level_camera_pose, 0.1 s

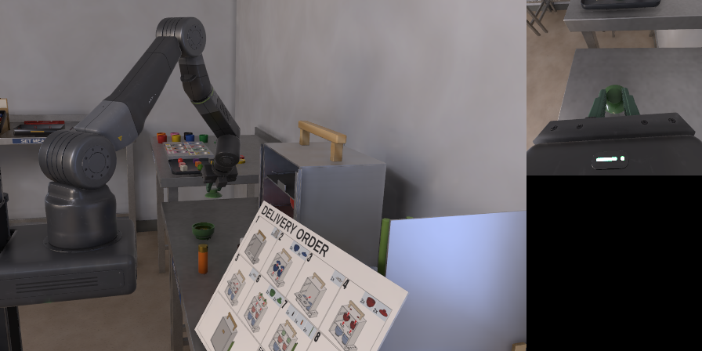R -160 436 1561, -26 71 66, 93 0 37, 28. Base. Camera 1306, 1 24 97, 100 -3 0
R460609640474571566593500537028 B500500500

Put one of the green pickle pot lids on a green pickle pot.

R460609640474571566593500537001 B500441500
